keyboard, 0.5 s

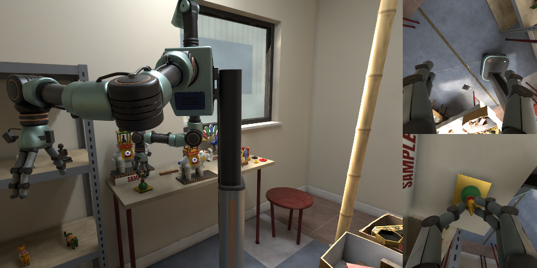R -361 463 1249, 0 100 0, 88 0 -48, 15, tips 0 -16 145, 12 16 146, -12 15 147. L -422 212 558, -1 100 1, 7 -1 100, 126, tips 0 75 145, 12 -74 147, -12 -74 147. Base. Camera 550, 0 17 98, 100 2 0

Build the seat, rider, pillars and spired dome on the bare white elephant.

R> f2 x15 thumb 0 11 -5 index 0 -7 -2 middle 0 -9 -3
